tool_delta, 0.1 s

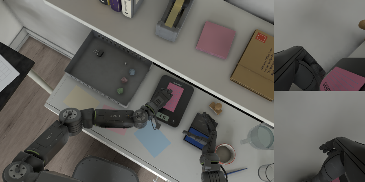R 205 1007 150, -65 20 73, 76 7 65, 81, tips 13 -10 103, 18 89 104, 3 90 105, -11 90 102, -24 88 86. L 157 1297 327, 48 75 47, -53 67 -52, 0, tips 18 -37 67, 15 -39 104, 5 -37 63, -9 -33 55, -19 -32 50. Camera 1353, 0 97 26, 100 0 0

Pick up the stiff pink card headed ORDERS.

R500500500500500500500 L501503503t500500500i499499500m500500500r500500500l500500500
